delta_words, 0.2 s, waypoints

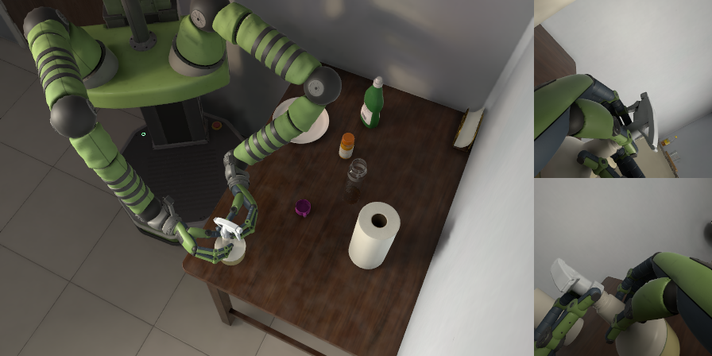R -150 1381 572, 96 27 9, 11 -6 -99, 36, tips 16 13 147, 24 63 145, 6 65 144. L -148 1324 581, -49 -9 -86, -87 4 49, 26, tips 16 -23 147, 24 -63 144, 7 -65 145. Camera 1487, -2 87 49, 100 3 0

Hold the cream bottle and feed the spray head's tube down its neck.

R down 1 tipaway 0 close 15t503525500i496479492m500491497 L right 1 down 7 away 1 tipaway 0 close 15t502473498i497517494m500514494
